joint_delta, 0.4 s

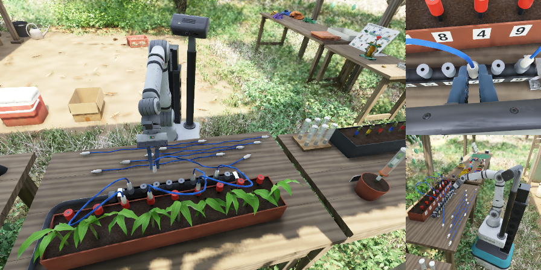R joints -3 -3 114 15 26 -24, 588 55 125, 68 15 -71, 26 -97 4, 12. Torso joints 186. Base. Camera 1111 208 726, -77 3 -64, -2 100 6

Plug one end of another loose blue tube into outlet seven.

R496539490523464495488 B500500500
